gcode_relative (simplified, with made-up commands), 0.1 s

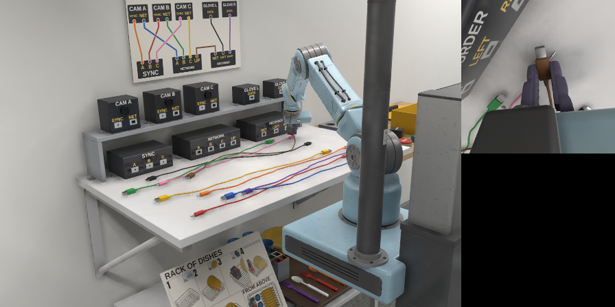R 688 -355 892, 33 -26 -91, -61 -79 0, 15. Base. Camera -605 1013 1401, 74 -60 -30, -64 -77 -4

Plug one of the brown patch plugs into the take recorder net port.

G91 G1 X1.5 Y10.1 Z0.9 A-0.2 B0.2 C4.1 S0.0
